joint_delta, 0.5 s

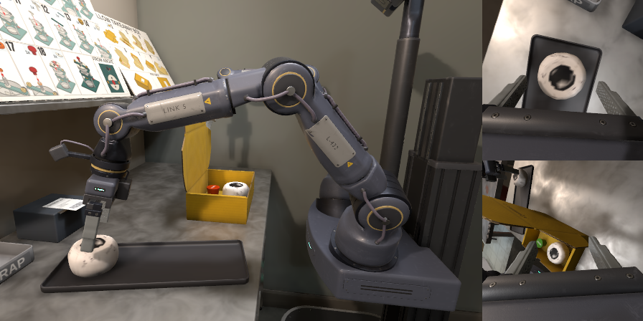R joints 19 25 21 67 13 82 -27, 537 -200 240, 13 66 -74, 46 -70 -55, 80. L joints 0 41 -15 60 -13 62 13, 638 354 86, 24 9 -97, 35 -94 0, 110. Torso joints 354. Base. Camera 290 839 365, 12 -96 -24, -99 -13 3

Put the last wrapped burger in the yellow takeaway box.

L527550502508505438497497 B500500500
